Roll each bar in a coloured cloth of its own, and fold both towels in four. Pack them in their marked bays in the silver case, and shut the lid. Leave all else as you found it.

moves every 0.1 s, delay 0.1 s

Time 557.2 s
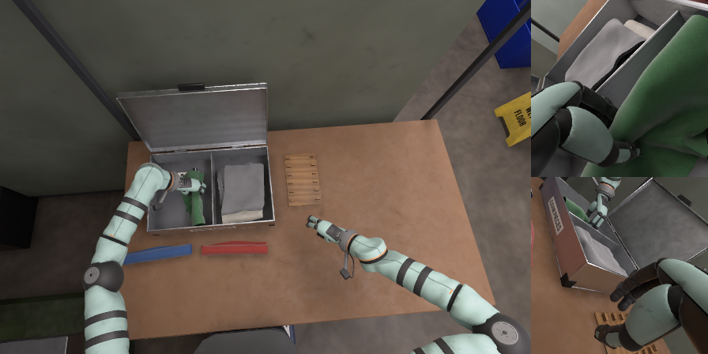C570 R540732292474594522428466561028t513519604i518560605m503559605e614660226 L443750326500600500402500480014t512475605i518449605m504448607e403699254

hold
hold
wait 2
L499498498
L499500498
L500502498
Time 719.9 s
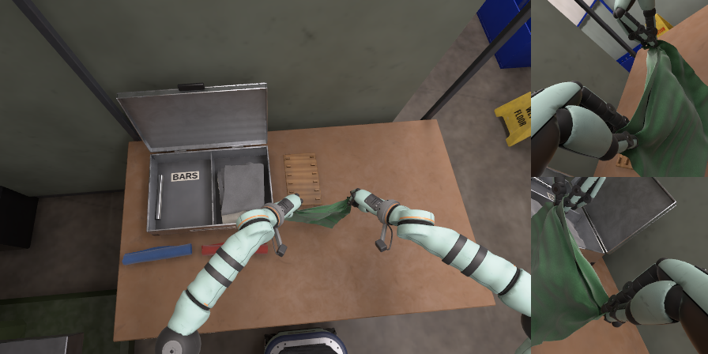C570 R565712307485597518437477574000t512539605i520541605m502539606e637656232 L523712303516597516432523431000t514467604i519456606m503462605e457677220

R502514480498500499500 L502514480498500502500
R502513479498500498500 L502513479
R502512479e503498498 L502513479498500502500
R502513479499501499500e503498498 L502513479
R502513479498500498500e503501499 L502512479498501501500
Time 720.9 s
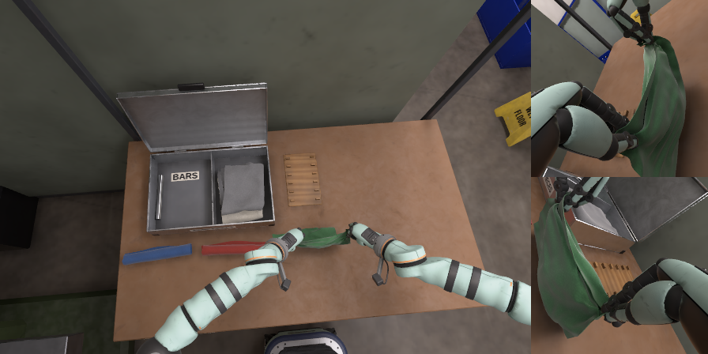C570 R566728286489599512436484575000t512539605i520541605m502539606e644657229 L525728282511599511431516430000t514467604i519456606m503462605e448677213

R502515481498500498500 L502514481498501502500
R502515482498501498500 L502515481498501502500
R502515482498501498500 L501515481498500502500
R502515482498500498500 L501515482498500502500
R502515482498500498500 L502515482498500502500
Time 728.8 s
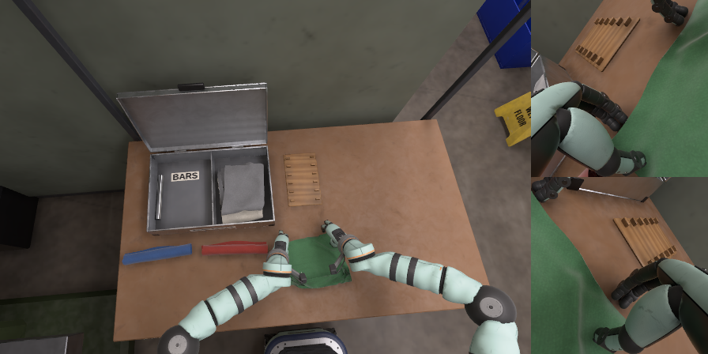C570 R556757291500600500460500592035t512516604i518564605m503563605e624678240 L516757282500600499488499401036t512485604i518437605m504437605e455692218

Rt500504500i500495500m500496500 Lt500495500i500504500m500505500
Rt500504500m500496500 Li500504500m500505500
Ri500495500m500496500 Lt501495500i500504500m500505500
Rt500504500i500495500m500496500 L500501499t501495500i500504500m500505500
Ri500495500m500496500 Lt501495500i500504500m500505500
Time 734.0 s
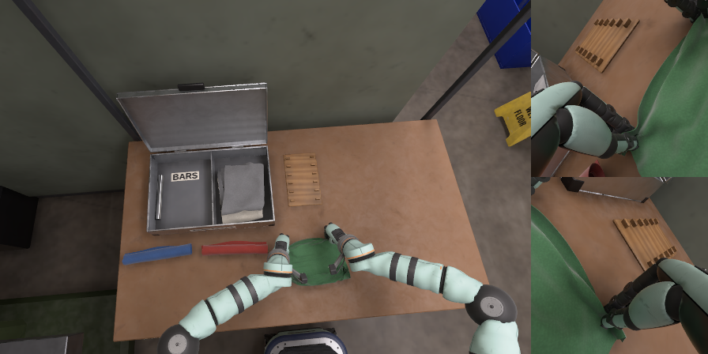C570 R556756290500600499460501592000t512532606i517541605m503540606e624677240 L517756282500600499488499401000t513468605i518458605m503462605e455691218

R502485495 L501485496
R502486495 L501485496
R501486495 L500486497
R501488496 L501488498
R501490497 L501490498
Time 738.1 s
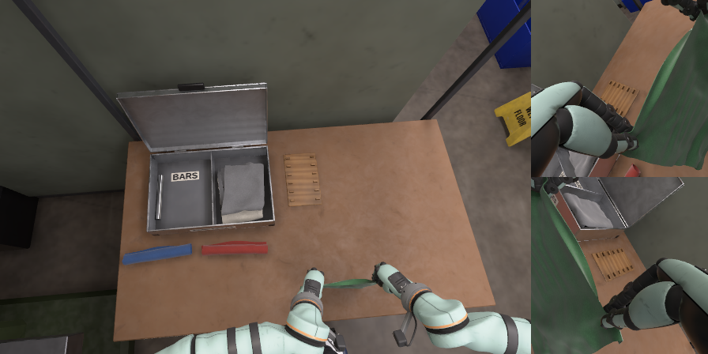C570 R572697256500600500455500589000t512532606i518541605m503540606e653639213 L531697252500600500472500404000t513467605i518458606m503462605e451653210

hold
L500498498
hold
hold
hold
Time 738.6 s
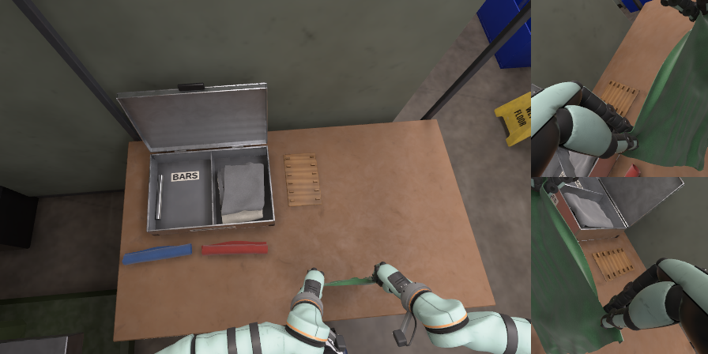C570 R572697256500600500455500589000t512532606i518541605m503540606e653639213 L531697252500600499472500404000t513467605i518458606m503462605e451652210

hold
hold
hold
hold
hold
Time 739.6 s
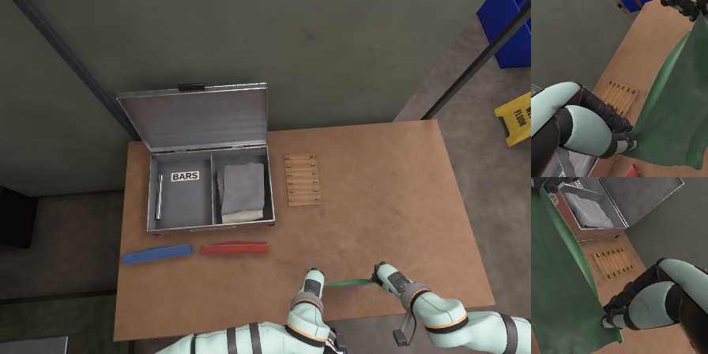C570 R571697256500600500455500589000t512532606i518541605m503540606e653639214 L531697252500600500472500404000t513467605i518458606m503462605e451652210

R501508496 L500508496
R501512496 L500512496
R500514499 L499515498
R500516502 L499516502
R500515507 L499515507
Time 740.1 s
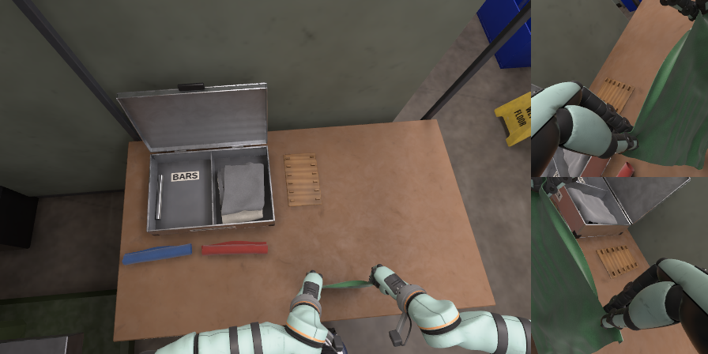C570 R572704255500600500455500589000t512532606i518541605m503540606e652641215 L531704251500600500471500404000t513467605i518458606m503462605e451655211

R499514512500501500500 L498514512500499500500
R499513514 L498514514
R499513515500501500500 L498513515501499500500
R499513515 L498513515
R499512515 L498512515501499500500
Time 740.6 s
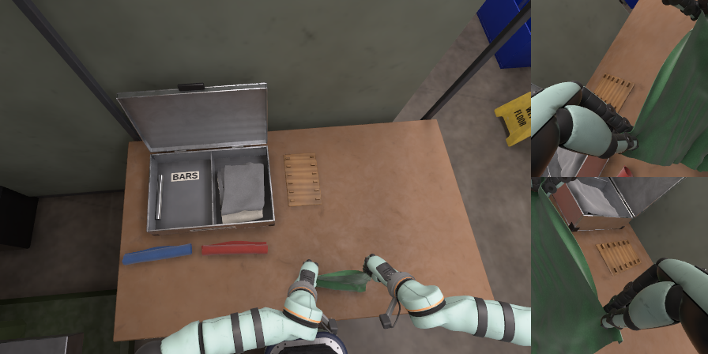C570 R571712262500600499456501590000t512532606i518541605m503540606e650645220 L530712259500600500473500404000t513467605i518458606m503462605e452662214

R499512516501501500500 L498512515
R499512516 L498512516500499500500
R499511516 L498512516
R499511516e491508509 L498511516
R499511516 L498512516501499500500
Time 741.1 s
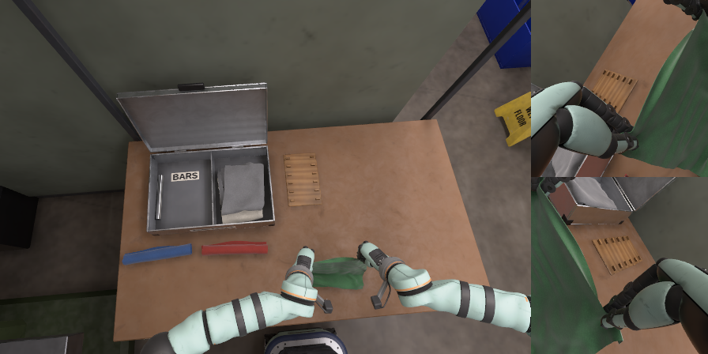C570 R570720272500600500456501590000t512532606i518541605m503540606e647651225 L529720268500600499474499403000t513467605i518458606m503462605e454668216

R499512515501501500500 L498512516
R499512516 L498512515
R499512516 L498512515
R499512515 L498513515500499500500
R499513515500501500500 L498512515
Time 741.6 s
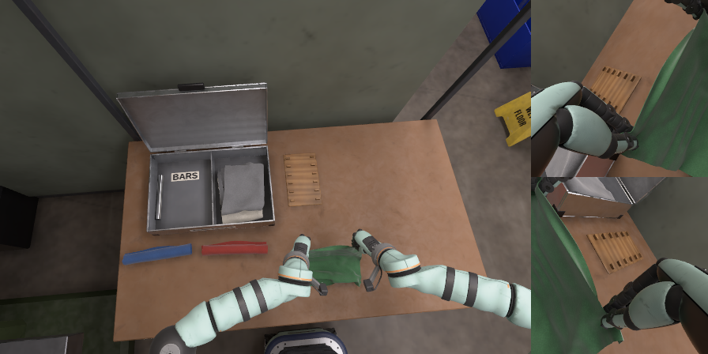C570 R569726280500600500457500590000t512532606i518541605m503540606e643656229 L528727276500600500475500403000t513467605i518458606m503462605e456674219

R499513515 L498513515501499500500
R499512515 L498513515
R499513515 L498513515
R499513515501501501500 L498513515
R499513515 L498513515501499500500
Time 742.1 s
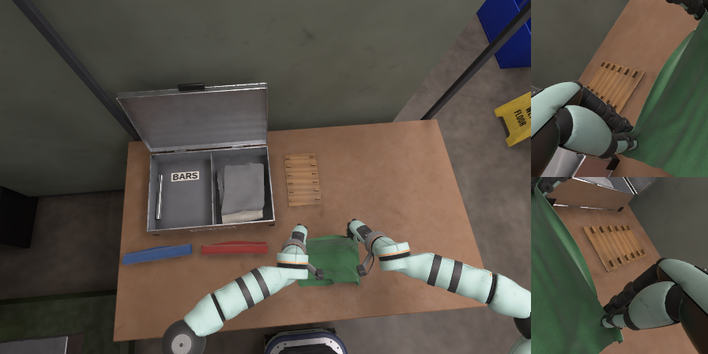C570 R569735290500600499458501591000t512532606i518541605m503540606e638662233 L528736286500600499476499403000t513467605i518458606m503462605e460680221

R499512515 L498513515
R499513514 L498514514500499500500
R499514513501501500500 L498514513
R499514512 L498514513501499500500
R499514512501501500500 L498515512
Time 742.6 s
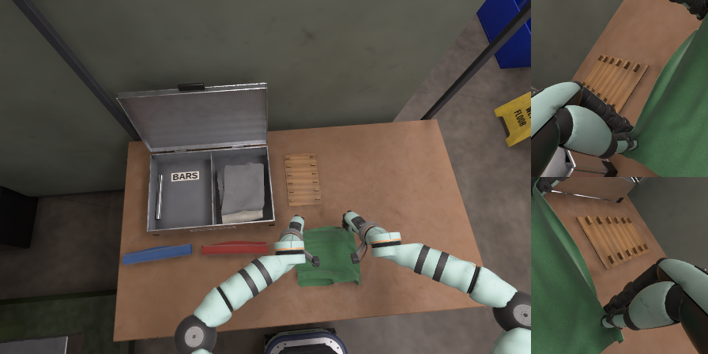C570 R568744298500600500459500591000t512532606i518541605m503540606e634670236 L527744294500600499477499403000t513467605i518458606m503463605e465686223

R499515512 L498515511501499500500
R499515511500501500500e486513505 L498515510501498500500
R499514508500502500500 L499515508500498500500
R500512505 L499513505500498500500
R500508502501501500500 L500508502
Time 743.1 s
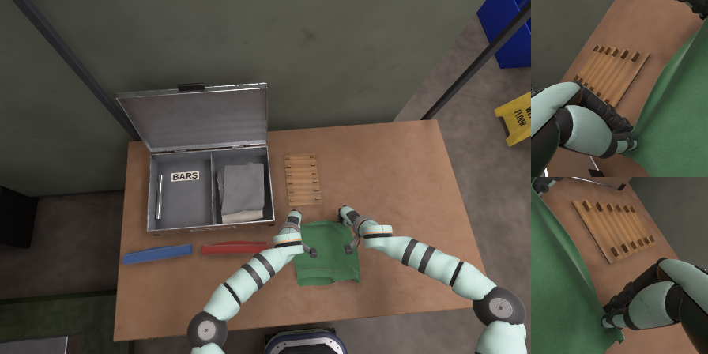C570 R567753304500600499461501592000t512532606i517541605m503540606e628676239 L526753300500600499480499402000t513467605i518458606m503463605e470692225

R500504500 L499504500
R500501499 L500501499
L500499499
hold
hold
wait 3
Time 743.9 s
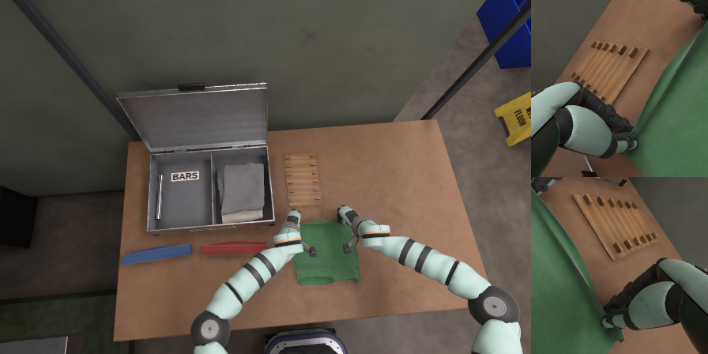C570 R567755305500600500462500593000t512532606i517541605m503540606e627679239 L526755301500600500481500402000t513467605i518458606m503463605e471694225

hold
R500498499t501514496i500494498m500497498 L499498499t500489496i499506497m501501498
Rt501504498i500504500m500506499 L499497499t500499498i499497500m500492500
R500497499t501492498i500514500m500512499 L499497500t499509499i499488500m500485500
R500497500t500487499m500515500 Lt499513500i499485500m500482501
Rt500486498i500516498m500513499 Lt499514500i500486499m500485500
R500498499t500492499i500510499m500509499 L500497500t500508500i500492500
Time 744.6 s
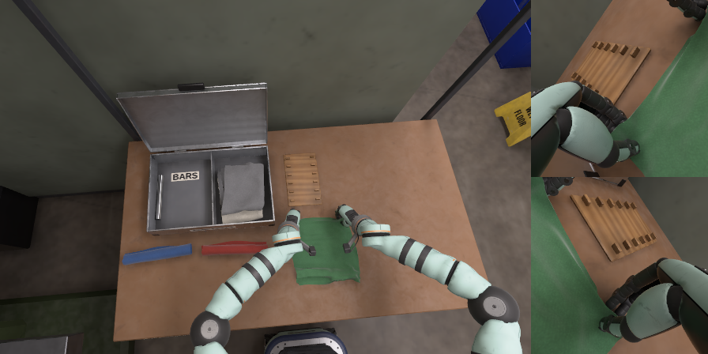C570 R567755305500600500462500593014t513525605i518552605m503552606e627679239 L526755301500600500481500402016t513475604i518446606m503447605e471694225

R500497500i500505500 Lt500503500i500497500
Rt500499500m500502500
L500498499
hold
hold
R500495498 L500495499
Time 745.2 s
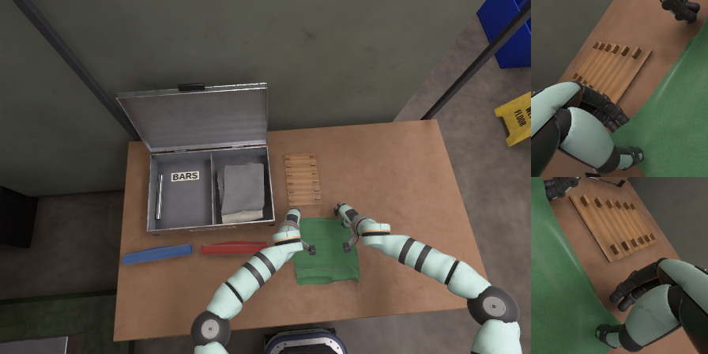C570 R567755306500600500462500593027t512520604i518559605m503558605e626679239 L526755302500600500481500402026t513480604i518441605m503441605e472694225

R500491498 L500491499
R500485498 L500484498
R501479498 L499479497
R505477497 L495476495500501500500
R510478495501499500500 L490475491500504500500
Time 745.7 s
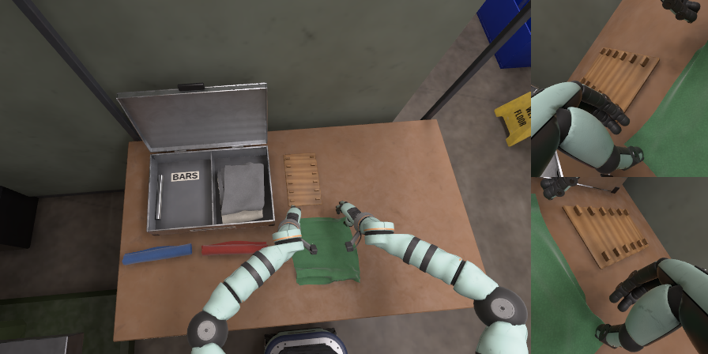C570 R568748306500600500462500593027t512520604i518559605m503558605e628675239 L525748302500600500481500402026t513480604i518441605m503441605e470691225

R515482493501498500500 L485477488500506500500e480485493
R518484492501498501500 L482479486500507500500
R519486492501498501500 L481479485500508500500
R519486492501498500500 L480480485500508500500
R519486492501498500500 L480480485499508500500
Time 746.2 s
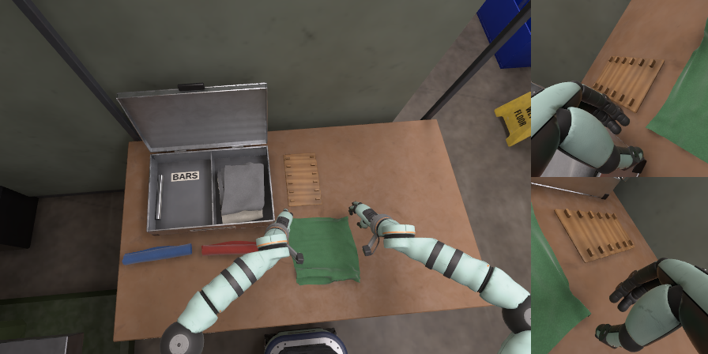C570 R575740303499600502459497591027t512520604i518559605m503558605e638669235 L518737296500600501470501405026t512480604i518441605m503441605e458683220

R519486492e517491490 L480480484499508500500
R519486492500498500500e514490491 L480480484500508500500
R519486492501498501500 L481480485499507500500
R517488493501498501500 L483482487499507500500
R514489494 L486485489500506500500
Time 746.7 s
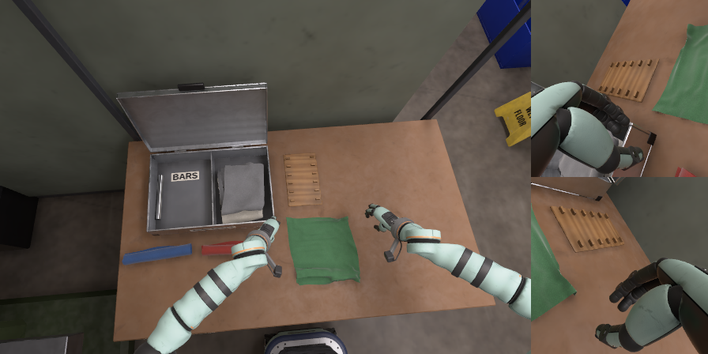C570 R587732299498600505456495590027t512520604i518559605m503558605e649664229 L506726287500600500455500410026t512480604i518441605m503441605e446678212

R510492495500499500500 L490489492500504500500
R505494497 L494493494
R502497498 L497496497499501500500
R501498499
hold
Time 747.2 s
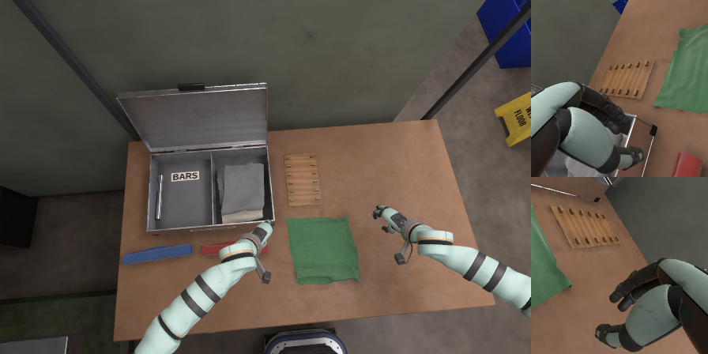C570 R591729297498600505455495589027t512520604i518559605m503558605e653662226 L502722284500600500450500413026t512480604i518441605m503441605e442676208

hold
hold
B503505500
B508514500
B513524500
B519534500
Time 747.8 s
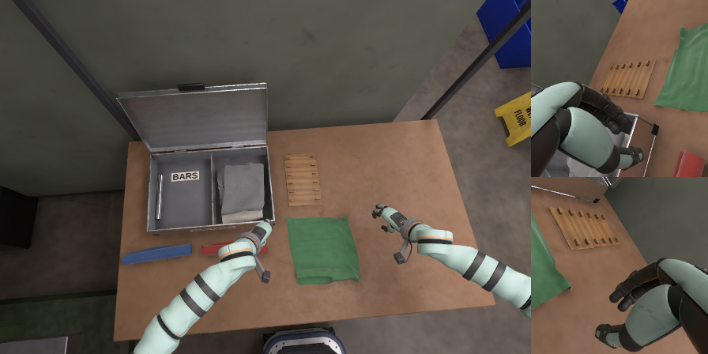C570 R590729298497600505455494589027t512520604i518559605m503558605e650662227 L500721285500600500450500413026t512480604i518441605m503441605e439676209

B523542500
B526548500
B529552500
B531555500
R501499498 B531556501
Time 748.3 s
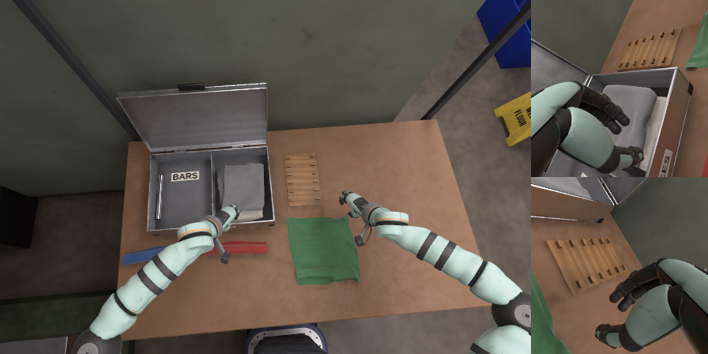C570 R563729310498600505455495589027t512520604i518559605m503558605e625662238 L474722297500600500450500413026t512480604i518441605m503441605e414676220

L499499499 B530554501
B529551500
B526547500
B522540500
B517531500
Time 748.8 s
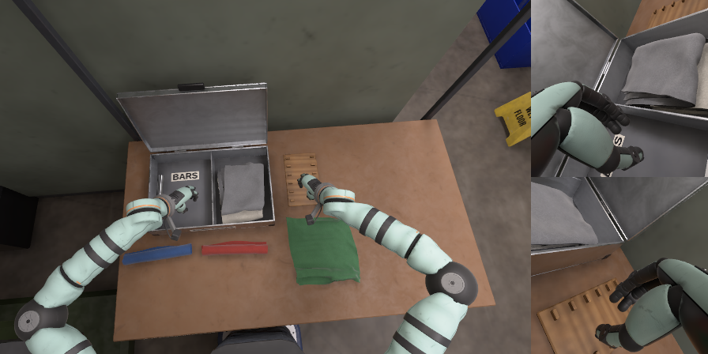C570 R532730324498600505455495589027t512520604i518559605m503558605e595662251 L443722310501600500451500413026t512480604i518441605m503441605e383675234

B512522500
B507513500
hold
hold
hold
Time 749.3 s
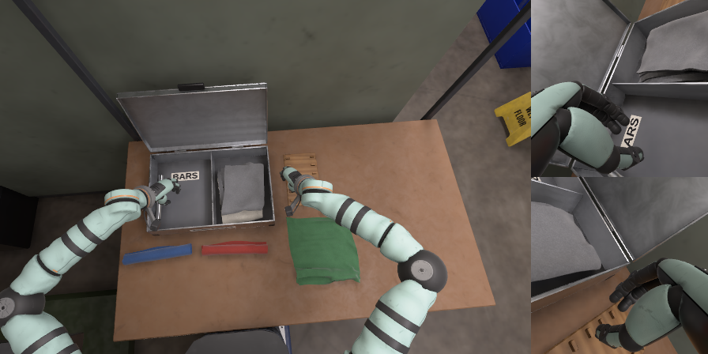C570 R521729328498600505455495589027t512520604i518559605m503558605e584662256 L432722315500600500451500413026t512480604i518441605m503441605e372675238

hold
hold
L498500500500502500500t500502500i500499500m500498500
L498500500500504500500t500507500i500493500m500493500
L498501501500507501500t500513500i500487500m500487500
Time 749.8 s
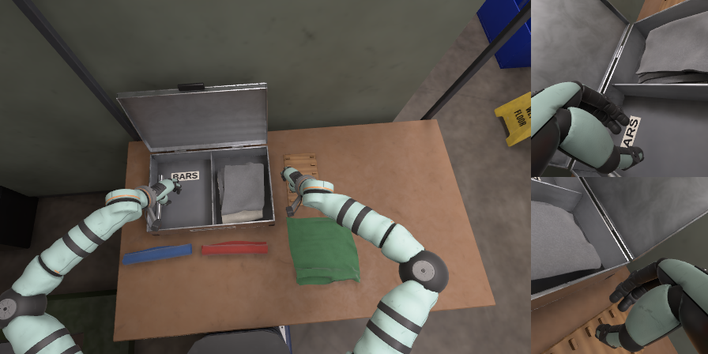C570 R521730328498600505454495589027t512520604i518559605m503558605e584662256 L432722315500600500450500414027t512480604i518441605m503441605e373676238

L497503502500510502500t500517500i500483500m500484500
L495505504500513502500t500519500i500482500m500482500
L494505505500515502500t500518499i500483499m500482500
L494505505500515502500t500514498i500488498m500486500
L494506505499515502500i500493499
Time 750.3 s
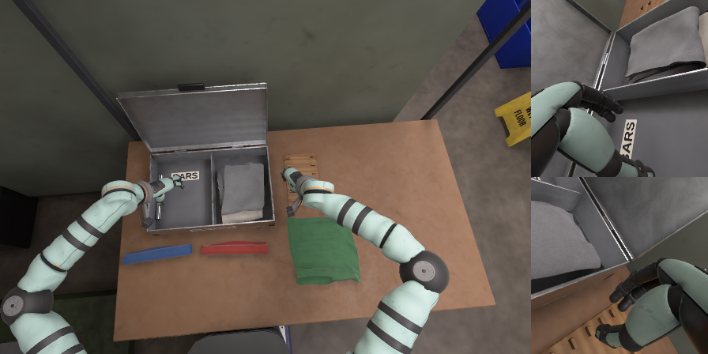C570 R522729328498600505455495589027t512520604i518559605m503558605e584662256 L430725317497600500433498426072t512503605i518418606m503419605e374679240

L494506505499516502500
L494505504500516502500
L494507504500515502500
L494509505500515502500
L495510505500515503500
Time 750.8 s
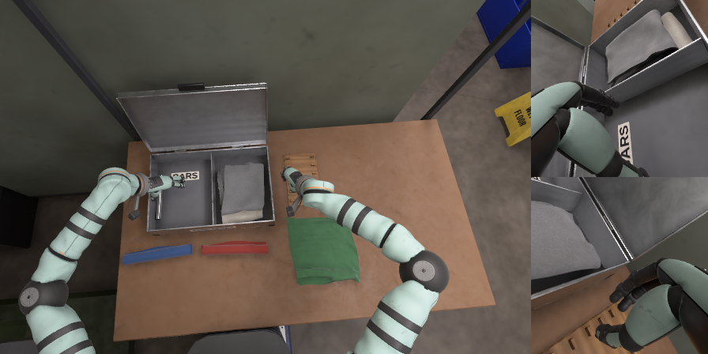C570 R522729328498600505455495589027t512520604i518559605m503558605e584662256 L426729320494600500414494450081t512510603i518411604m503411605e379685244

L495511505500515503500
L495513505500515503500
L496514504500515504500
L496513503501513504500
L496510502501511503500
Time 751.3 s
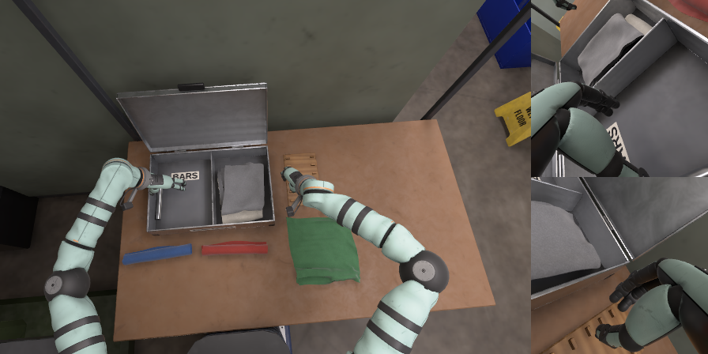C570 R522729328498600505455495589027t512520604i518559605m503558605e584662256 L423737324489599502403489477081t512510603i518411604m503411605e388690250

L497507501500508502500
L499504500500505501500
hold
hold
hold
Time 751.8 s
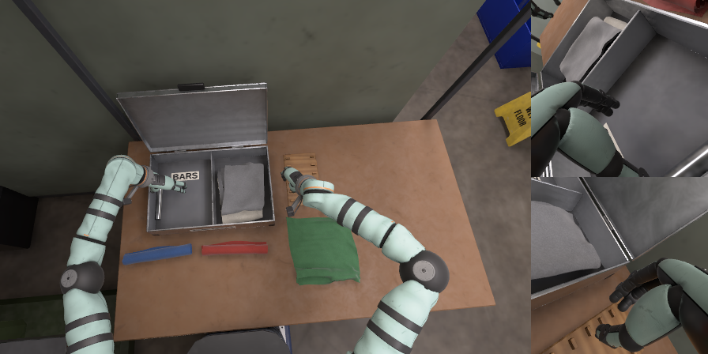C570 R522729328498600505455495589027t512520604i518559605m503558605e584662256 L422741325486599504401487491081t512510603i518411604m503411605e394691252

hold
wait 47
L500500499
L500501498
L499503498
L499506498
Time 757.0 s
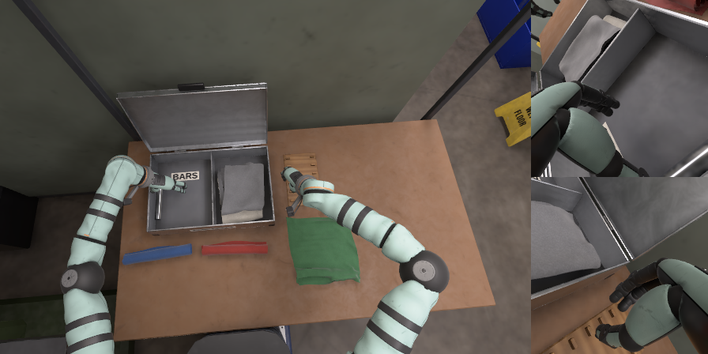C570 R522729328498600505455495589027t512520604i518559605m503558605e584662256 L422742326486599504401487490081t512510603i518411604m503411605e394692252

L499508497
L499509497
L499510497
L499510497
L500508497
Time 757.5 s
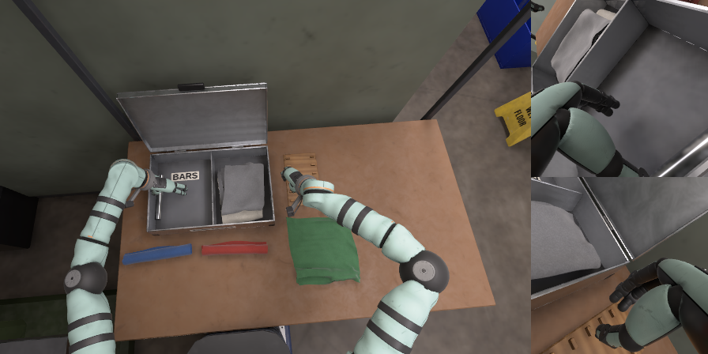C570 R522729328498600505455495589027t512520604i518559605m503558605e584662256 L421748325486599504401487490081t512510603i518411604m503411605e394695252

L500506498
L500505498
L500504498
L500503498
L500502498
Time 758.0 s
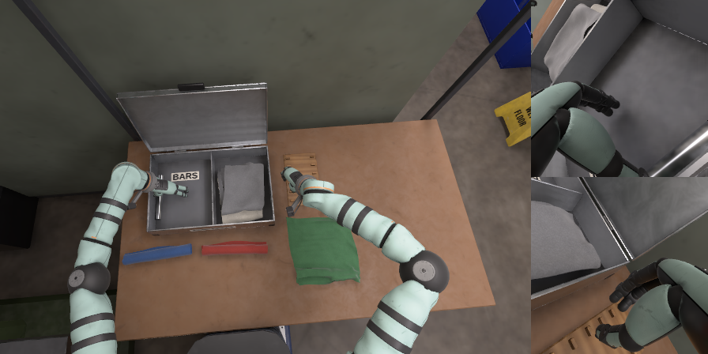C570 R522729328498600505455495589027t512520604i518559605m503558605e584662256 L421752325486599504401487490081t512510603i518411604m503411605e395697252

L500502498
L500501498
L500500498
L500500498
Lt501500500
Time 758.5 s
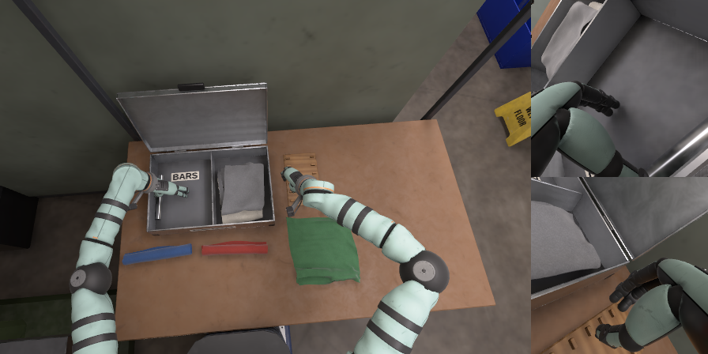C570 R522729328498600505455495589027t512520604i518559605m503558605e584662256 L421753325486599504401487490081t512511603i518411604m503411605e396698252

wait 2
Lt501499500
L500499498
L501499498
L503499498
L505498498t501497501
L506498499
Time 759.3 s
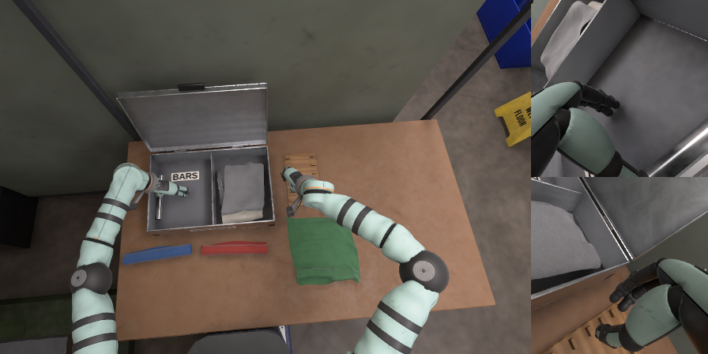C570 R522729328498600505455495589027t512520604i518559605m503558605e584662256 L422753325486599504401486490081t513511602i518411604m503411605e396698252

L507498499t501496501
L507498499t501494501
L507498499
L508499499
L508499498
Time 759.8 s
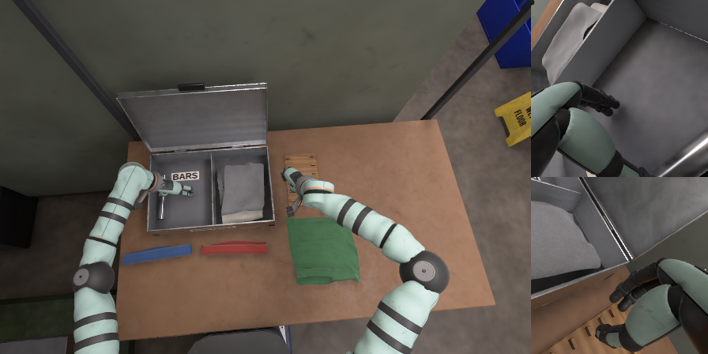C570 R522729328498600505455495589027t512520604i518559605m503558605e584662256 L425753325486599504401486490081t514507603i518411604m503411605e397698253

L506498498
L504495499
L504493499t500500501
L504493498t499503500
L502494498t499504500e503495502
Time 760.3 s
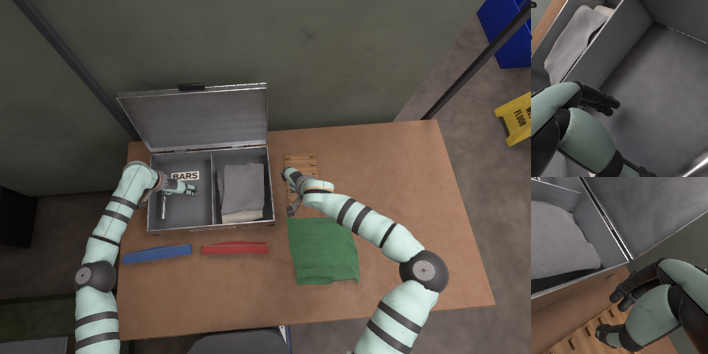C570 R522729328498600505455495589027t512520604i518559605m503558605e584662256 L429751326486599504401486490081t514506604i518411604m503411605e398697253

L501495498t499504499
hold
hold
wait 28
L499498498
L497497498500500499500
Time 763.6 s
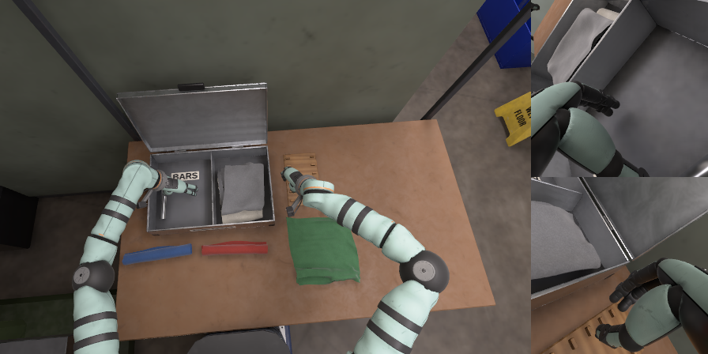C570 R522729328498600505455495589027t512520604i518559605m503558605e584662256 L429750326486599504401487490081t513511603i518411604m503411605e398696254

L493496497500500497500
L489496497500500495500
L486496498499500494500
L486498497498500494500
L489502497498500494500
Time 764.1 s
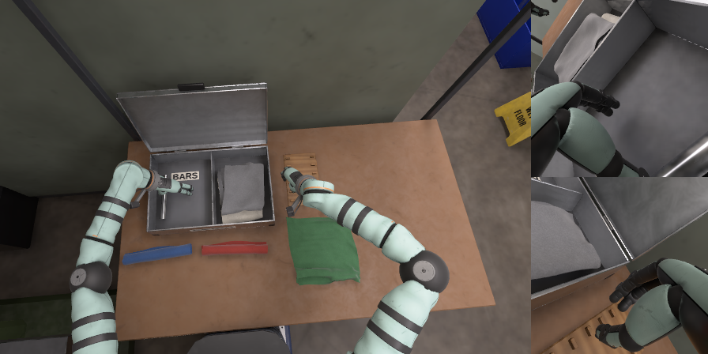C570 R522729328498600505455495589027t512520604i518559605m503558605e584662256 L426749326492600503401492490081t513511603i518411604m503411605e397696253

L493506497499500495500
L497508497
L499508497
L500506497500500500500
L501504498
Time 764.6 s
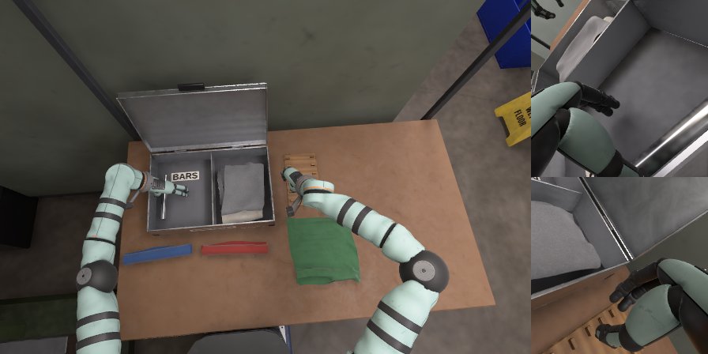C570 R522729328498600505455495589027t512520604i518559605m503558605e584662256 L422753325500600501400500491081t513511603i518411604m503411605e399698253

L501502498
L500501497
hold
hold
hold
